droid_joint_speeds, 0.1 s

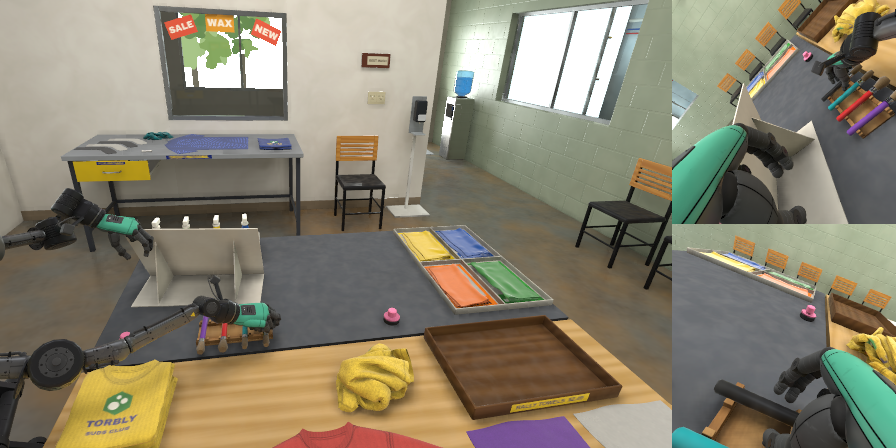R joints 79 7 -46 36 24 -40 49, 827 -109 32, 33 26 -90, 93 -27 26, 36, tips 15 22 124, 24 73 126, 6 72 125, -9 40 66, -22 39 60. L joints 81 43 -44 124 49 -99 41, 518 122 230, 23 9 -97, -94 27 -20, 38, tips 15 -20 125, 23 -74 125, 7 -73 125, -10 -40 66, -22 -39 60. Torso joints 184. Base. Camera 558 -1045 806, 43 80 -41, 89 -46 4

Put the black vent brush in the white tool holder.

[0.00, 0.00, 0.00, 0.00, 0.00, 0.00, 0.00, 0.70, 0.000, 0.050, -0.010, 0.000, -0.020, 0.000, 0.000, -0.020, 0.000, 0.003, 0.000, -0.013, -0.002, 0.001, -0.010, 0.00, 0.00, 0.00, 0.00, 0.00, 0.00, 0.00, 0.60, 0.000, 0.000, 0.000, 0.000, 0.000, 0.000, 0.000, 0.000, 0.000, 0.000, 0.000, 0.000, 0.000, 0.000, 0.000, 0.000, 0.000, 0.000, 0.00]
